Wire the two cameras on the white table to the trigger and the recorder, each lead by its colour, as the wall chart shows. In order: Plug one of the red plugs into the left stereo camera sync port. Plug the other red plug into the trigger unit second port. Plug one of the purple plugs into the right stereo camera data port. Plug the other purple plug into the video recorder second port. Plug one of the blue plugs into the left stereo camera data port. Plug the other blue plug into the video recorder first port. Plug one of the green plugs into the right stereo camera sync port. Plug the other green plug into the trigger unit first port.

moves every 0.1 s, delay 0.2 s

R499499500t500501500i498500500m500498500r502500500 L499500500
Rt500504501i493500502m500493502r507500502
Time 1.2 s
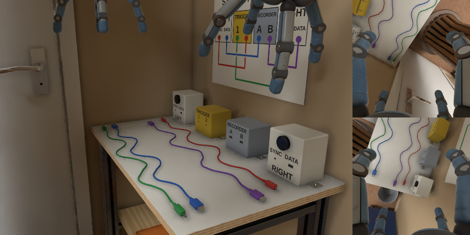C515 R540511402491590542599506508195t500390679i609500679m500609679r391500679e459476323 L449498463500600500527500404195t500610679i610500679m500390679r390500679e402459376

Rt500523507i485500504m500485504r515500504
Rt500523507i485500504m500485504r515500504
Rt500523505i485500503m500485503r515500503
Rt500518503i485500503m500485503r515500503
Rt500514501i485500502m500485502r515500502
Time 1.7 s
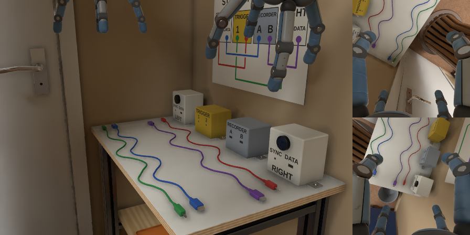C515 R540511402491590542599507508163t500412686i595500683m500595683r405500683e459476323 L449498463500600500527500404195t500610679i610500679m500390679r390500679e402459376

Rt500511500i485500501m500485501r515500501
Rt500507499i485500501m500485501r515500501
Rt500507499i485500500m500485500r515500500
Rt500508498i485500500m500485500r515500500
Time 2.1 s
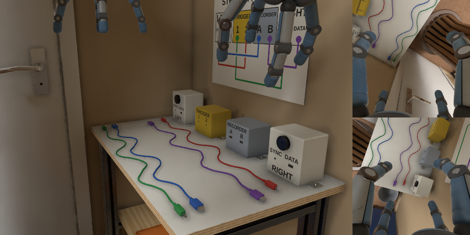C515 R540511402491590542599507508130t500429687i579500685m500579685r421500685e459476323 L449498463500600500527500404195t500610679i610500679m500390679r390500679e402459376

Rt500509497i489500499m500485499r511500499
Rt500509497i492500499m500485499r508500499
Rt500509496i494500498m500485497r506500498
Rt500509496i495500498m500486497r505500498
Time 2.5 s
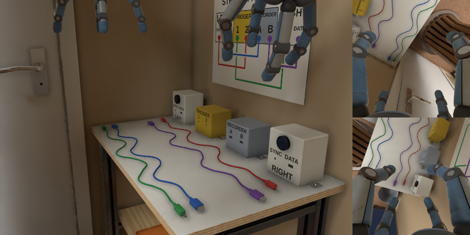C515 R540511402491590542599507508098t500441684i560500685m500558685r440500685e459476323 L449498463500600500527500404195t500610679i610500679m500390679r390500679e402459376

Rt500508496i496500498m500486496r504500498
R497499501i496500498m500486496r504500498
Rt500502499i496500498m500486495r504500498
Ri496500498m500487495r504500498
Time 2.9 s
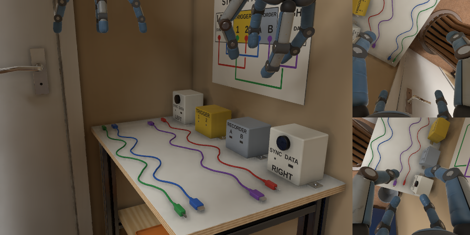C515 R540511402491590542599507508069t500452679i554500682m500541681r446500682e459476323 L449498463500600500527500404195t500610679i610500679m500390679r390500679e402459376

Ri496500497m500487494r504500497
R499499500i497500498m500487494r503500498
Ri498500499m500488493r502500499
Rm500488493 L498501500
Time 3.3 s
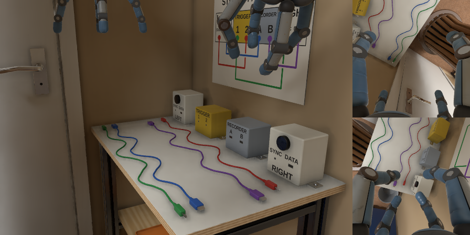C515 R540511402491590542599507508052t500453679i548500679m500524674r452500679e459476323 L449498463500600500527500404195t500610679i610500679m500390679r390500679e402459376

Rm500488492 L499504499499499500500e506499499
Rm500489492 L500508498497498501500e513497497
Rm500489492 L501511497496497501500e518495495
Rm500490491 L502514496496497501500e521493493
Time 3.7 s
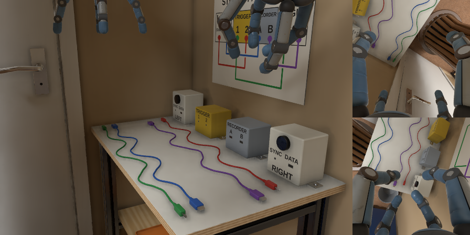C515 R540511402491590542599507508039t500453679i547500679m500511667r453500679e459476323 L449499463500600499528499404195t500610679i610500679m500390679r390500679e403459375

Rm500490491 L503516495495497501500e524492493
Rm500490491 L504516495495496501500e525491494
Rm500491490 L505515495495496501500e525491495
Rm500491490 L505513495495497500500e524492496
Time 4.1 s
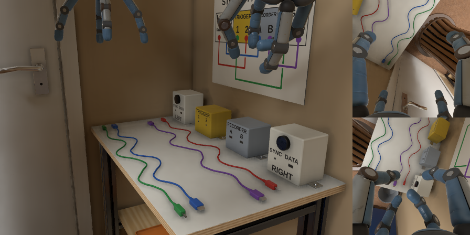C515 R540511402491590542599507508025t500453679i547500679m500497655r453500679e459476323 L451506460498600491533492406195t500610679i610500679m500390679r390500679e415455372

Rm500492490 L505510495496498500500e521493497
Rm500492489 L504507497497498500500e516495498
Rm500493489 L502505499e510496500
Rm500493489 L500502500e504498500
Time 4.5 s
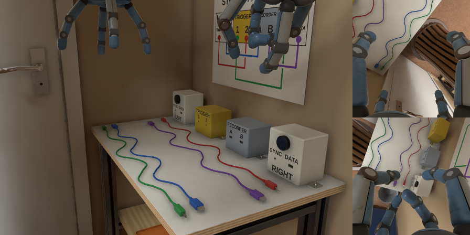C515 R540511402491590542599507508014t500453679i547500679m500486643r453500679e459476323 L454511458497599484537486408195t500610679i610500679m500390679r390500679e424452371

Rm500494489
Rm500494489
Rm500495489
Rm500496490
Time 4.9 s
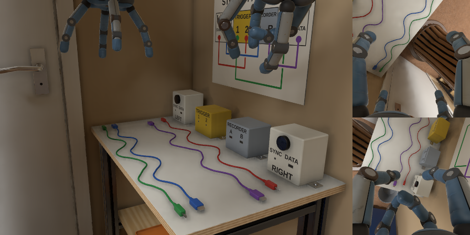C515 R540511402491590542599507508006t500453679i547500679m500478629r453500679e459476323 L454512457498599483538486408195t500610679i610500679m500390679r390500679e425451370

Rm500498492
Rm500499494
Rm500500495 L498499501
hold
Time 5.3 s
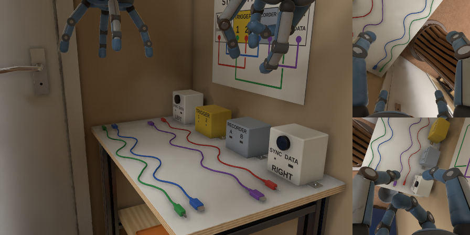C515 R540511402491590542599507508001t500453679i547500679m500474618r453500679e459476323 L454512457498599484538486408195t500610679i610500679m500390679r390500679e425451370

hold
L498500500
hold
R499499502500498499500
R499499503499495497500
R498499504498493496500
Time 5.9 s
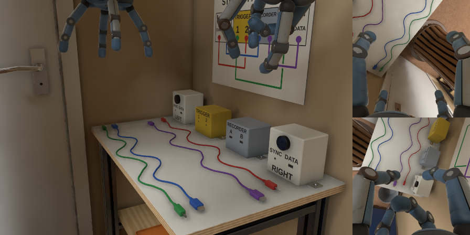C515 R540511403491590542599506509001t500453679i547500679m500474614r453500679e459476323 L454512457498599484538486408195t500610679i610500679m500390679r390500679e424451370

R498499506498491495500
R498499507498488494500
R498499507497486492500
R498499509496484491500
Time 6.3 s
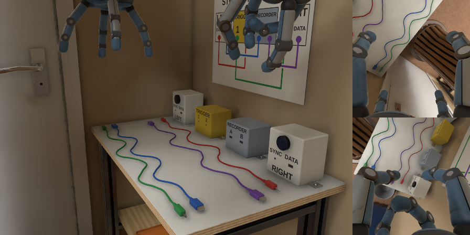C515 R540511405492592538597499523001t500453679i547500679m500474614r453500679e461475324 L454512457498599484538486408195t500610679i610500679m500390679r390500679e424451370

R498499511496481491500
R498498511496479490500
R497498511495477489500
R497498512494475488500
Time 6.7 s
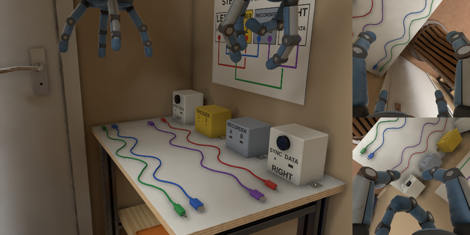C515 R539511409495595531586488550001t500453679i547500679m500474614r453500679e465474324 L454512457498599484538486408195t500610679i610500679m500390679r390500679e424451370

R497498513494473488500
R497498513493472488500
R497498513492471488500e515494504
R498497514492470488500e515494505
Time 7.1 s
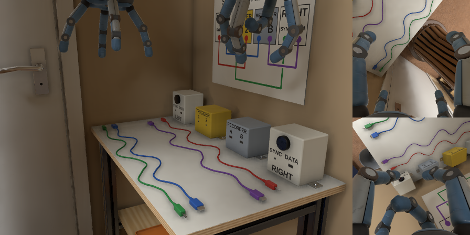C515 R539510413501597522561482577001t500453679i547500679m500474614r453500679e469473324 L454512457498599484538486408195t500610679i610500679m500390679r390500679e424451370

R497497515491469488500e516494505
R497496513490468488500e516493505
R497496513490468488500e515493505
R497496513490469489500e515493505
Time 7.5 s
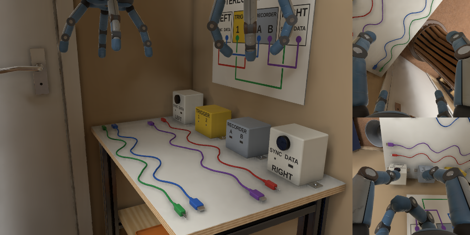C515 R539509419513599511509488599001t500453679i547500679m500474614r453500679e477470327 L454512458498599484538486408195t500610679i610500679m500390679r390500679e424451370

R497495514489469489500e515492506
R497495513488469489500e515492507
R497495512488470490500e514492507
R496495512487471491500e513493507
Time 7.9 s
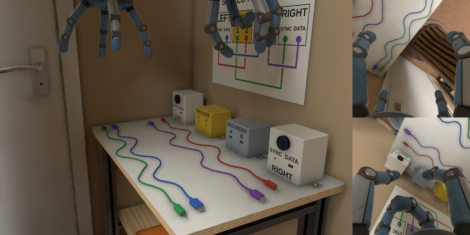C515 R539508424524597504467504594001t500453679i547500679m500474614r453500679e482467328 L454512458498599484538486408195t500610679i610500679m500390679r390500679e424451370

R497494512487472491500e513492507
R497495511488474491500e511493506
R497494510488476492500e510493505
R497495509488477493500e510493506
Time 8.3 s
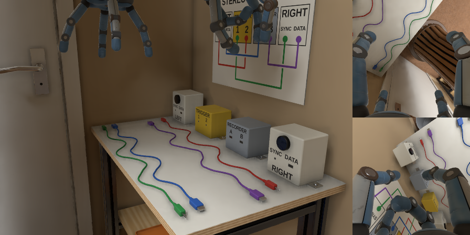C515 R538506430539592498430531564001t500453679i547500679m500474614r453500679e489463332 L454512458498599484538486408195t500610679i610500679m500390679r390500679e424451370

R497495508489479493500e509494505
R497495508490482493500e508495505
R497495507490484494500e507495505
R498496506491486495500e506495505
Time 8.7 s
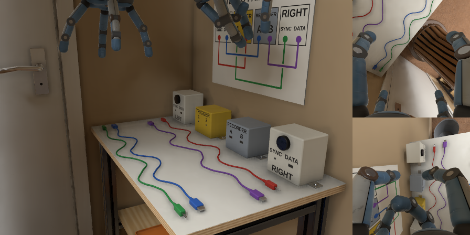C515 R538503434549587497418547532001t500453679i547500679m500474614r453500679e493461334 L454512458498599484538486408195t500610679i610500679m500390679r390500679e424451370

R498496505493488496500e506496503
R498497504494490496500e505497503
R498497503495493497500e503497503
R498498502497495498500
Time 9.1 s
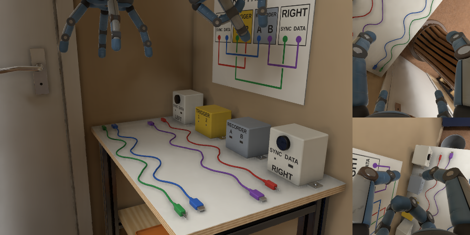C515 R538502436556583497418556510001t500453679i547500679m500474614r453500679e495459336 L454512458498599484538486408195t500610679i610500679m500390679r390500679e424451370

hold
R499499500500499500500
R499499500
hold
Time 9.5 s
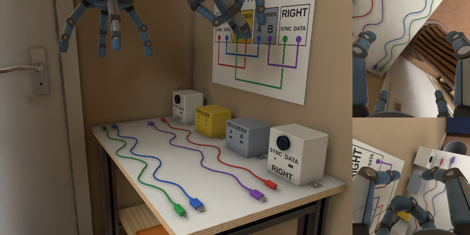C515 R537501437557582497418557504001t500453679i547500679m500474614r453500679e495459336 L454512458498599484538486408195t500610679i610500679m500390679r390500679e424451370

hold
B500500501
B499497509
B497492522
B495487537
B493483549
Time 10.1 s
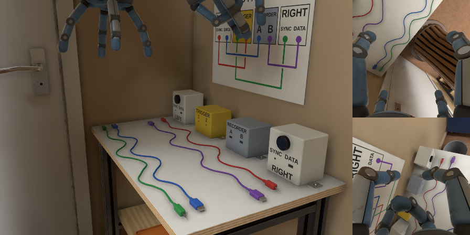C515 R536502439557582498418557503001t500453679i547500679m500474614r453500679e496459337 L452512458498599483539486409195t500610679i610500679m500390679r390500679e425451369

B492479560
B491476567
B491475571
B491475572
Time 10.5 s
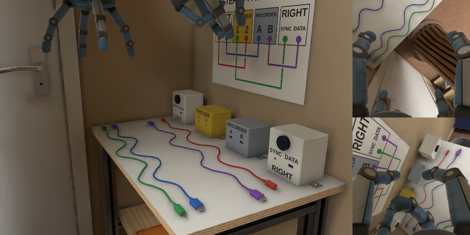C515 R524501452556582507418557490001t500453679i547500679m500474614r453500679e501459346 L438512457501599483553486417195t500610679i610500679m500390679r390500679e425451365

B492476569
B492478563
B493482554
B495486543
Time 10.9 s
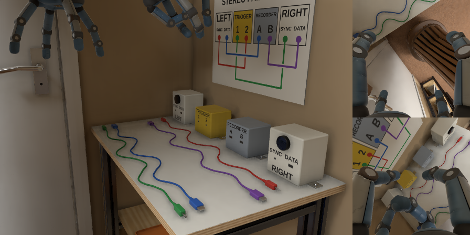C515 R505501466554582519422557473001t500453679i547500679m500474614r453500679e505458358 L420512453504599484570486430195t500610679i610500679m500390679r390500679e426451361

B496490530
B498495515
hold
hold
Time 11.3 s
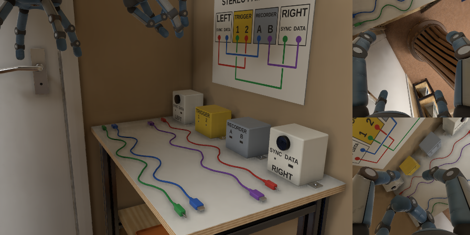C515 R493501472551582525426557464001t500453679i547500679m500474614r453500679e506458364 L410512449506599485577486438195t500610679i610500679m500390679r390500679e427451359

hold
hold
hold
hold
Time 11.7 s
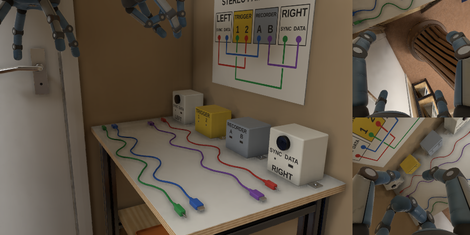C515 R493502472551582525426557464001t500453679i547500679m500474614r453500679e506459364 L410512450506599484578486438195t500610679i610500679m500390679r390500679e427451359

hold
hold
Rt500505500i495500500r505500500
Rt500507503i494500501r506500501
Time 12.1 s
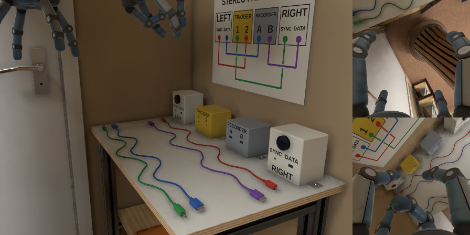C515 R493501472551582525426557464001t500453679i547500679m500474614r453500679e506459363 L410512449506599484577486438195t500610679i610500679m500390679r390500679e427451359

Rt500511501i494500501r506500501
Rt500512500i494500501r506500501
Rt500515497i494500501r506500501
Rt500515497i494500501r506500501
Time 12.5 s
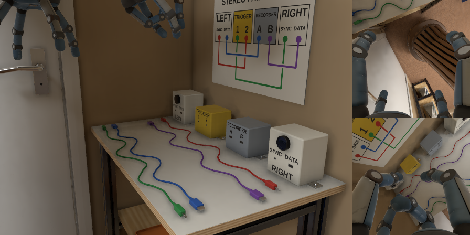C515 R493501472551582525426557464000t500464680i541500680m500474614r459500680e506459363 L410512450506599484577486438195t500610679i610500679m500390679r390500679e427451359

Rt500515496i494500501r506500501
Rt500515495i494500501r506500501
Rt500516493i494500500r506500500
Rt500516492i493500499r507500499
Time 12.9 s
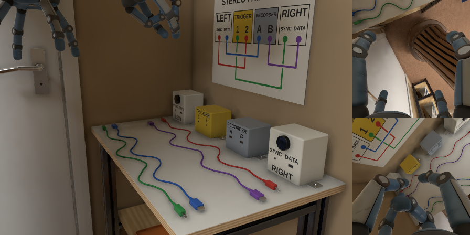C515 R493501472551582525426557464000t500484675i534500681m500474614r466500681e506459363 L410512450506599484577486438195t500610679i610500679m500390679r390500679e427451359

Rt500515492i491500499r509500499
Rt500514491i491500498r509500498
Rt500514491i492500498r508500498
R499502499t500513490 L499502499
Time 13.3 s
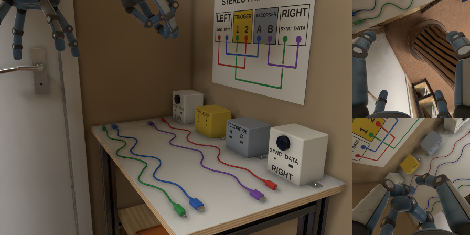C515 R493501472551582525426557464000t500503665i525500681m500474614r475500681e506459363 L410512450506599484577486438195t500610679i610500679m500390679r390500679e427451359

R499506499t500513490e500507501 L499507499e500508501
R499512499t500511490e501513501 L499512499e500515501
R499516499t500508491e501518501 L499516499e500520502
R500520500t500506494e500520501 L499520500e500521502
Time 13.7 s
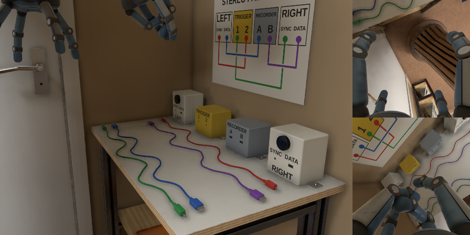C515 R493505472551582525426557464000t500515657i520500679m500477613r480500679e506462363 L410516449506599484577486438195t500610679i610500679m500390679r390500679e427454359

R499524500t500505494e499521500 L499525500e500522501
R499525499t500505494m500497501e499521499 L499526499e500521501
R499522499e500521500 L499522499e500521501
R499519499t500505493e501520500 L500519499e500521501
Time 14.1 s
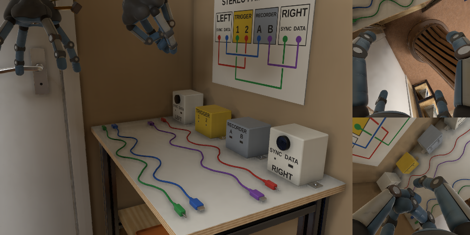C515 R493515472551582525426557464000t500517653i520500679m500477612r480500679e505471363 L410526450506599484578486438195t500610679i610500679m500390679r390500679e427463359

R499519499t500505493e500520501 L500520499e500521501
R499520499e500520500 L499521499e500521501
R499519499e500520501 L499519500e500521502
R499519500t500505495e500520501 L499519500e500521502
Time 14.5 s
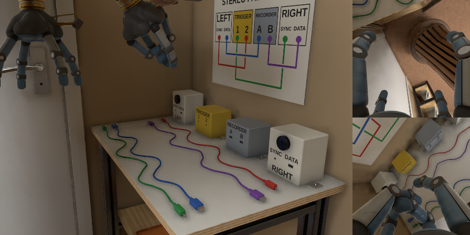C515 R493524472551582525426557464000t500518651i520500679m500476612r480500679e505480363 L410535449506599484577486438195t500610679i610500679m500390679r390500679e427472359

R499519500t500505496e501520501 L499519499e500521501
R499520499t500505495e501520501 L499520499e500521501
R499519499t500506493e501520501 L499519499e500521501
R499519499t500505493e500520501 L499520499e500521501
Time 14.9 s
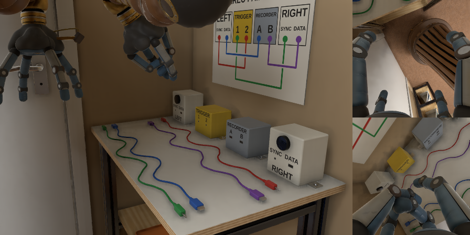C515 R493533472551582525426557464000t500517652i520500679m500477612r480500679e506489363 L410544449506599484577486438195t500610679i610500679m500390679r390500679e427481359

R499519499t500505493e500520500 L499520500e500521501
R499520499t500505493e500520500 L500520500e500521502
R500519500t500505494e501520501 L500519499e500521501
R500520500e500520501 L499521499e500521501
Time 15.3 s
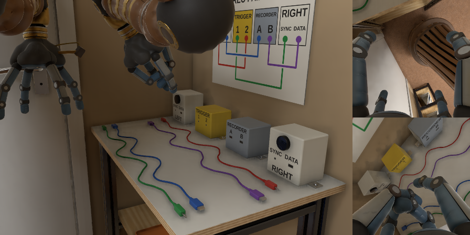C515 R493542472551582525426557464000t500518649i520500679m500476612r480500679e505498363 L410553450506599484577486438195t500610679i610500679m500390679r390500679e427490359

R499519499t500505495e500520501 L499520499e500521501
R499519499t500505496e500520500 L499520500e500521502
R499519499e501519501 L499519500e500521501
R499518499t500505496e501519501 L499517499e501520501
